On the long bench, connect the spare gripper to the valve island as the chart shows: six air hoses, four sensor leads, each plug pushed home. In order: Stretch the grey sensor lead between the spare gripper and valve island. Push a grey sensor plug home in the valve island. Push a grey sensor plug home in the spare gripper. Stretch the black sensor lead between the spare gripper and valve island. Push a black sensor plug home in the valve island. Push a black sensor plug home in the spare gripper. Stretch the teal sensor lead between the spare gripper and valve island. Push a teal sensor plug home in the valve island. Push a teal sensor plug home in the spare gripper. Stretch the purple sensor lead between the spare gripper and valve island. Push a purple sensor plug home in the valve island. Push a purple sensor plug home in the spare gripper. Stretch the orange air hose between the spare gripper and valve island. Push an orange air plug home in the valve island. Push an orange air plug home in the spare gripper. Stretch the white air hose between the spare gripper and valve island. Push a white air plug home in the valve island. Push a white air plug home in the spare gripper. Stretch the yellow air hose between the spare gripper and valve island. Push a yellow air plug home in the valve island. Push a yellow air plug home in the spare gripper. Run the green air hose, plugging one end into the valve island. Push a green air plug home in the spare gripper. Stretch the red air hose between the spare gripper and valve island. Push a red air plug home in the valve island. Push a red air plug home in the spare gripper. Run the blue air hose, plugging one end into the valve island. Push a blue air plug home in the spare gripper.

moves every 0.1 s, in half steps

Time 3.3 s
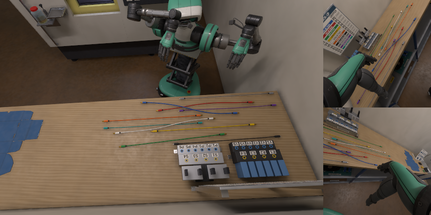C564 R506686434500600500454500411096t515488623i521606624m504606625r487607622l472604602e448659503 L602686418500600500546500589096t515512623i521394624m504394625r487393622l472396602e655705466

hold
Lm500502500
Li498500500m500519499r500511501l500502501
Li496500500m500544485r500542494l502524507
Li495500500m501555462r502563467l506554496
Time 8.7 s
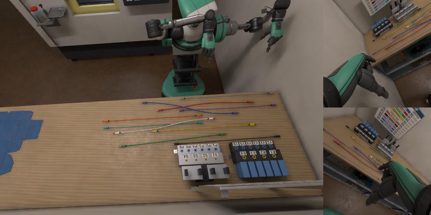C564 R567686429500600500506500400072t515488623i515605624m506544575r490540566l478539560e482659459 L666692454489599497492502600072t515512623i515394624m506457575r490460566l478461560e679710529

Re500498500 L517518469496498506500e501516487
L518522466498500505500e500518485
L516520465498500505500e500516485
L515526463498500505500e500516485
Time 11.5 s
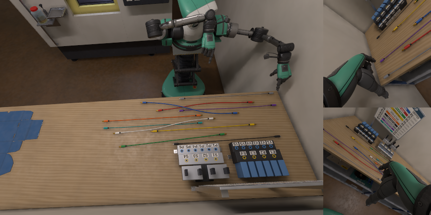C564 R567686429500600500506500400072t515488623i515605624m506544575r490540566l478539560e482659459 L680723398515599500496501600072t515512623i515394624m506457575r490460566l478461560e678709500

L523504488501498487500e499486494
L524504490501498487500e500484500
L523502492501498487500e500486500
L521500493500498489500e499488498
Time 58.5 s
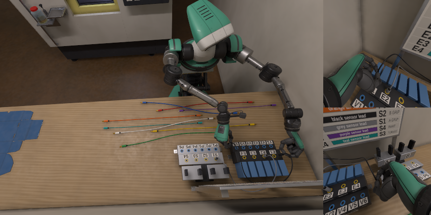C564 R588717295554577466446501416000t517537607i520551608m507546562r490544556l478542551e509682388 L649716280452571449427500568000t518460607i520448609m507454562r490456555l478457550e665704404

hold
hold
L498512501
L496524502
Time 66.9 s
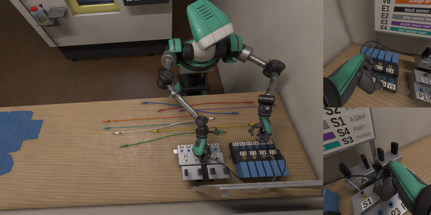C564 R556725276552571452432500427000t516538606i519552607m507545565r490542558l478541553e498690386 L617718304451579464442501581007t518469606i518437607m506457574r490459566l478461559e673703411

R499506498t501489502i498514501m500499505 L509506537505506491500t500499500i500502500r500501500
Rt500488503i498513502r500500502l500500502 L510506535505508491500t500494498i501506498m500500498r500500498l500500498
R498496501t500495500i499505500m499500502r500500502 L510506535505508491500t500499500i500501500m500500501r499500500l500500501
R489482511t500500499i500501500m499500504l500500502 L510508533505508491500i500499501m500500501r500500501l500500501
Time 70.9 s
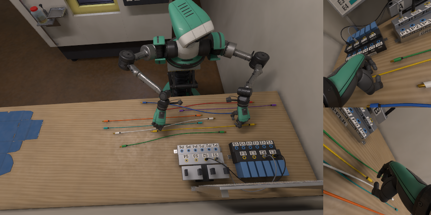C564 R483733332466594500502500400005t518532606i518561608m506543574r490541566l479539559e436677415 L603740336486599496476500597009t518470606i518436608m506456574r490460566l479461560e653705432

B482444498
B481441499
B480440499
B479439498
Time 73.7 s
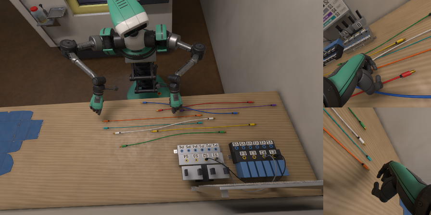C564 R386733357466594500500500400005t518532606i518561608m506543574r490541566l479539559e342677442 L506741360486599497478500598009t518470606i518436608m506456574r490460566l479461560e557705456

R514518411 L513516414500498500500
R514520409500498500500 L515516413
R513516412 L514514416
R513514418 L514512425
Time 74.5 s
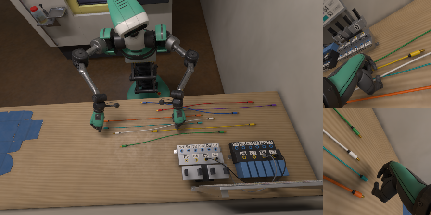C564 R390738332466594500501501400005t518532606i518561608m506543574r490541566l479539559e360684428 L510745336486599497477500597009t518470606i518436608m506456574r490460566l479461560e544706441

L500500500500498500500
hold
R499500498 L500500500
hold
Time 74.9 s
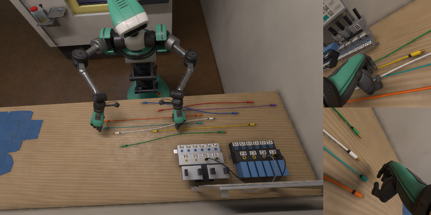C564 R390738332466594500501500400005t518532606i518561608m506543574r490541566l479539559e360684428 L510746336486599497476500597009t518470606i518436608m506456574r490460566l479461560e543706441

R500498500
hold
hold
L500500500
R504502500500498504500 L499504503500502500500
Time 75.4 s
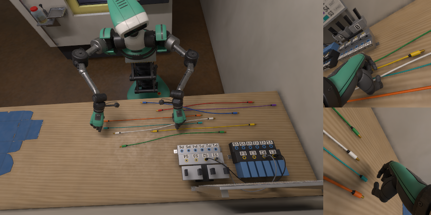C564 R390738332466594500501500400005t518532606i518561608m506543574r490541566l479539559e360684428 L510745336486599497476500597009t518470606i518436608m506456574r490460566l479461560e543706441

R511504500500498511500 L499508503
R513504501499498513500 L500510504500502500500
R513504501499498513500 L500510504500504500500
R513504501499498513500 L500510504
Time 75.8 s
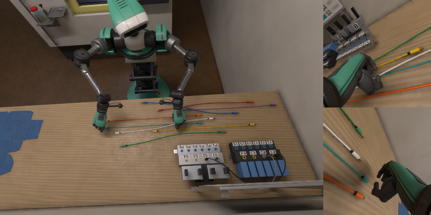C564 R392739332457590499503500400005t518532606i518561608m506543574r490541566l479539559e363684427 L510748337486599497479500598009t518470606i518436608m506456574r490460566l479461560e544707442

R513506499499500513500 L497510503
R513506499499500513500 L499510503
R513506499499498513500 L500510500500502500500
R513504501499498513500 L500510500
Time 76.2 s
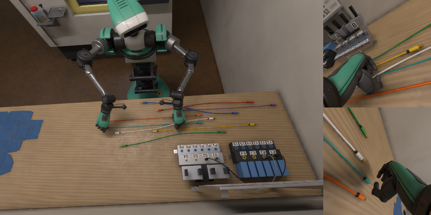C564 R394741331449586498504500400005t518532606i518561608m506543574r490541566l479539559e368684425 L510750337486599497480500598009t518470606i518436608m506456574r490460566l479461560e545708442

R513504501499498513500 L498512501
R513504501499498513500 L499512503
R513506499499498513500 L501512502
R513506499499498513500 L500510500
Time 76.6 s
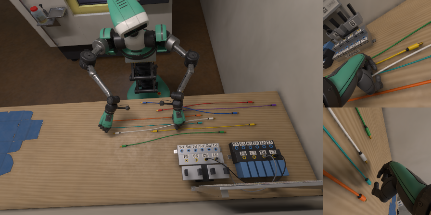C564 R397742331441581497505500400005t518532606i518561608m506543574r490541566l479539559e373685424 L510752337486599497480500598009t518470606i518436608m506456574r490460566l479461560e545709442

R513506499499498513500 L500510500
R513504501500498511500 L500510500
R513506501500498511500 L501510502
R513506499499498513500 L501512502
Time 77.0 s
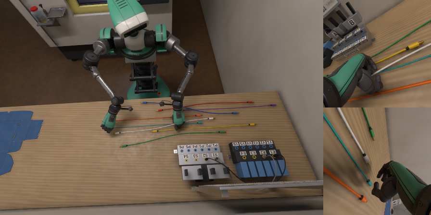C564 R399743331435576496506500400005t518532606i518561608m506543574r490541566l479539559e377686423 L510754337486599497480500598009t518470606i518436608m506456574r490460566l479461560e545710442

R498498501499500498500 L500498500
L500498500
R493494499500502496500
hold
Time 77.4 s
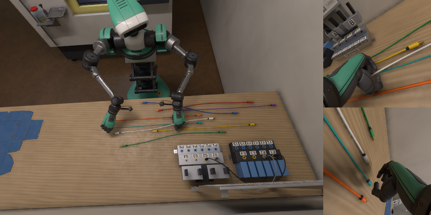C564 R399742331436577496506500400005t518532606i518561608m506543574r490541566l479539559e377686423 L510754337486599497480500598009t518470606i518436608m506456574r490460566l479461560e545710442

hold
hold
R503520501500498504500e497514499
R505540502499496507500e499530492 Lt500497500i501503499
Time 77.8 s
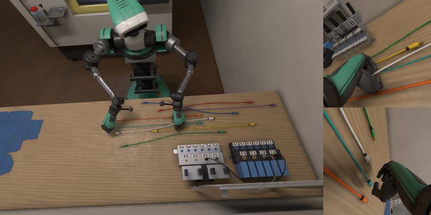C564 R399745331434575496507500400005t518532606i518561608m506543574r490541566l479539559e377687423 L510754337486599497480500598009t518470606i518436608m506456574r490460566l479461560e545710442

R506548504499496507500 L500500500t500495500i501505500
R505538502498498505500t500502500i500498500
R503526501t500505500i501495500 Li500505500
R501512502501500502500e502516495 Li500505500
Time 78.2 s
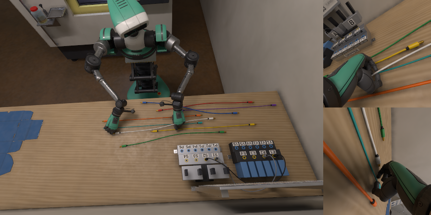C564 R400752331432573494508499400001t518535606i519559608m506543574r490541566l479539559e378691422 L510754337486599497480500598001t518465606i518442608m506456574r490460566l479461560e545710442

Ri501495500 Lt500499500i501505500
Ri500495500 Lt500498500i501505500
Rt500501500 Lt500497500i501505499
Rt500502500i500496500 Li501505499
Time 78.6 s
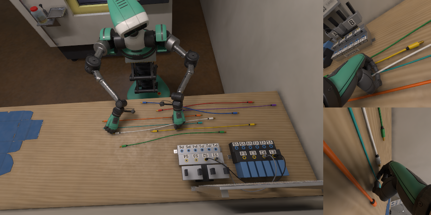C564 R400751331432573495508500400000t518537606i519555608m506543574r490541566l479539559e378693421 L510754337486599497480500598000t518464607i519446609m506456574r490460566l479461560e545710442

Ri501495500 Lt500496500i501506499
R498504501t500504500 Lt500500499i500502499
Rt500505500i501495499 Lt500490495i501510494m500500498r500500498l500500499
Rt500501499i500499499 Lt502482489i503517487m500500497r500500497l501500497
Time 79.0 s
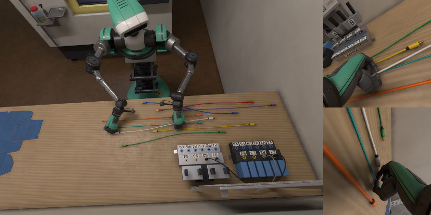C564 R400751331432573494508500400000t518538608i519553609m506543574r490541566l479539559e378693421 L510754337486599497480500598000t518464607i520447609m506456573r490460565l479461559e545710442

Rt501509494i502491494m500500499r500500499l500500499 Lt503477484i505521482m500500497
Rt502517488i503484488m500500497r500500497l500500497 Li504521483m500500497r500500497l501499497
R498502501t503522484i505479484 L500496500m500500497r500500497l501500497
R494492501i505480485m500500497r500500497 L500480500m500500497r500500497
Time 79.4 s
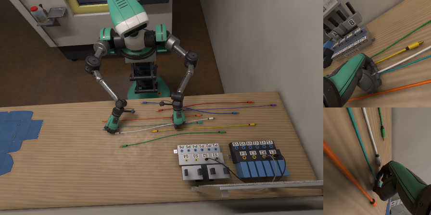C564 R400752331432573495508500400000t518540606i519552607m506543571r490541563l479539557e378693421 L510753337486599497480500598000t518463606i519447608m506456569r490460561l479461555e545710442

R487478501t503521486m500500497r500500497l501501498 L500458500m500500497r500500497l500500498
R474470500t503520487i504481487m500500497l501501498 L498448501m500500497r500500497l500500498
R460474502t502516490i503485490m500500497r500500497l501501498 L499452503m500500497
R439484500t502512493i503488493m500500497l500500498 L499472503t503478485m500500497r500499498l500499498
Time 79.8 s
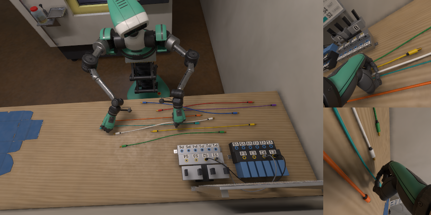C564 R393747331432573495508500400000t517539607i519552608m506543567r491541560l479540554e374690422 L510744337486599497480500598000t518463606i519447608m506456565r491460558l479461553e544707442

R420490497500502500500t501511494i502490494m500500497r499500497l500500498 L500488500m500500497
R408496498i502489493m500500497l500500498 Lm500499498
R404498500500502500500m500500497r500501498l500501498 Lr499499499l500499499
R402498498m500501498r500501498
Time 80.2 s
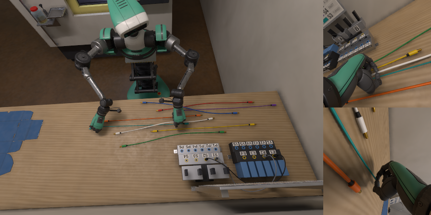C564 R375746331432573495507500400000t517539607i520552609m506544564r490541557l479541552e362688426 L510744337486599497480500598000t518463606i519447608m506455563r490459557l479459551e544707442

R402498498500502500500l500501499 Lr499499499l500499499
R402498498m500501499r500501499 Lr500498499
R402498500r500502499
R402498500500502500500
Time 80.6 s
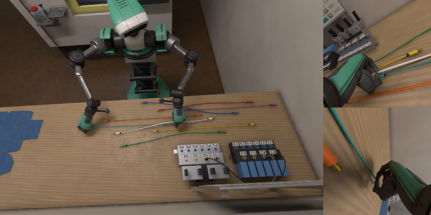C564 R355746330432573496506500400000t517539607i520552609m506545562r490543556l478541551e351689430 L510744337486599497480500598000t518463606i519447608m506455563r490457556l478458551e544707442

R402498500
R402498498
R402498498498502501500
R402500498
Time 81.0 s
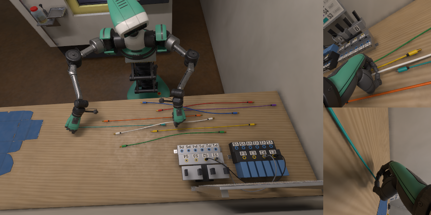C564 R335746330432573497504500400000t517539607i520552609m506545562r490543556l478541551e344691435 L510744337486599497480500598000t518463606i519447608m506455563r490457556l478458551e544707442

R402500500
R404498500500502500500t502513492i502488491 L500508500
R410498499t502515491i502486490 L500522500
R442500501t503517489i503484488 L500538500
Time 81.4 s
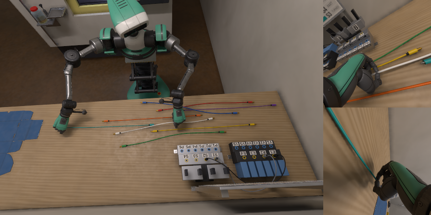C564 R316746330432573498503500400000t517539607i519552609m506545562r490543556l478541551e339693437 L510747337486599497480500598000t518463606i519447608m506455563r490457556l478458551e544707442

R477500501t503519487i504482486 L501544502
L501536502t502483489i504515488m500500502r500501502l500501501
Rt502514491i503486490m500501499r499501499l500501499 L503520501t500494496i501503495m500501505r500503504l501502505
Rt502511493i502489492 L500508500t499504500i499493499m500501509r500502508
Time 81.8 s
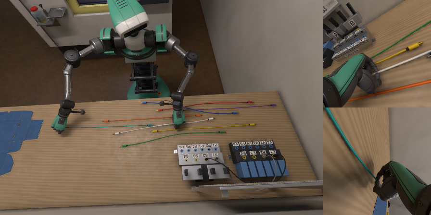C564 R315746330432573497504500400000t517539607i519552609m506545562r490543555l478542550e338694438 L510753337486599497480500598000t518462606i519446607m506456566r490459559l479460554e545710442

R500498500 Lt499506501i499492500m500501505r500501505l501501507
Rm500500501 L500498500t499507501i499492500r500500503
Rr500500501l500500501 L500494500t500504501i499496501m500500502r500500502
L491474499501500497500t500501500i500499500r500500502
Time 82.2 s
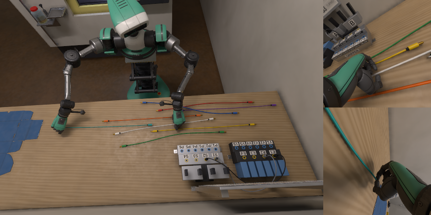C564 R315746329432573497504500400000t517539607i520552609m506546562r490544555l478542551e339694438 L510753337486599497480500598007t517469606i518437608m506457571r490460564l479461559e544710442

L478452499501502491500t500499500r500500502l500500501e486472488
L445448498502506480500i500501500m500500502e466464471
L413458496504512468500r500500501e442464455
L388470491507514460500e416468445
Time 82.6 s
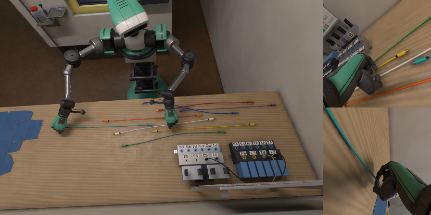C564 R315746330432573497503500400000t517539607i520552609m506546563r490544556l478542551e339694438 L497744336502600499485501599006t517468606i518438608m507457574r490460566l479461560e538705437

L381472490505514456500e398468444
L377474492505516456500e385470449
L384474493505516456500e375472457
L422482496505510470500e409482476
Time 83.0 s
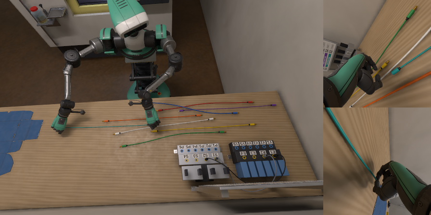C564 R315746329432573497504500400000t517539607i520552609m506546563r490544556l478542551e339694438 L475739335532595502496500600006t517468606i518438608m507457574r490460566l479461560e515698427

L467492499
hold
hold
hold
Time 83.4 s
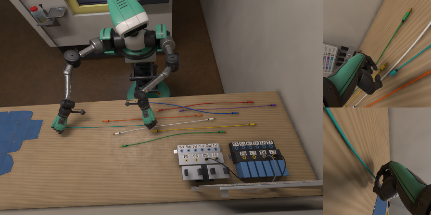C564 R315745329432573497504500400000t517539607i520552609m506546563r490544556l478542551e339694438 L473738335534594502497499600006t517468606i518438608m507457574r490460566l479461560e510697425

hold
L498500501
R499498503 L498500501
hold
